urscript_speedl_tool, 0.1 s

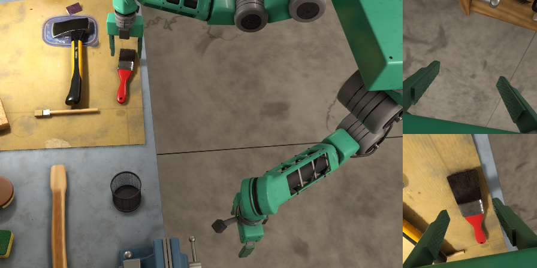R -124 1172 1000, 0 98 -17, 100 0 -2, 76. L 221 1132 390, 0 100 0, -14 0 99, 104. Camera 2105, 9 85 51, 99 -11 0

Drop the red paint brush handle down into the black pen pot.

speedl(in_tool([0.002, 0.001, 0.042, 0.00, 0.00, 0.00]), a=5) # right
rq_move(69) # right
speedl(in_tool([0.000, 0.000, 0.000, 0.00, 0.00, 0.00]), a=5) # left
rq_move(0) # left
